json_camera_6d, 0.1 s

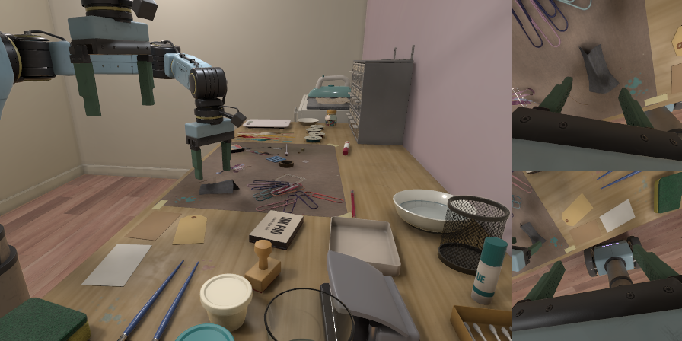R -215 -110 515, 2 94 33, -37 31 -88, 110. L -106 -2 789, 2 94 33, -71 24 -66, 75. Camera 312, -2 -94 -33
{"right": {"position": [-0.215, -0.110, 0.515], "rotation": [0.930, 0.107, -0.352, -0.367, 0.312, -0.876], "gripper": 0.110}, "left": {"position": [-0.106, -0.002, 0.789], "rotation": [0.705, 0.225, -0.673, -0.710, 0.244, -0.661], "gripper": 0.075}}

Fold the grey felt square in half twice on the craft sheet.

{"right": {"position": [-0.215, -0.110, 0.515], "rotation": [0.930, 0.107, -0.352, -0.367, 0.312, -0.876], "gripper": 0.110}, "left": {"position": [-0.108, 0.002, 0.789], "rotation": [0.860, 0.157, -0.486, -0.511, 0.293, -0.809], "gripper": 0.075}}
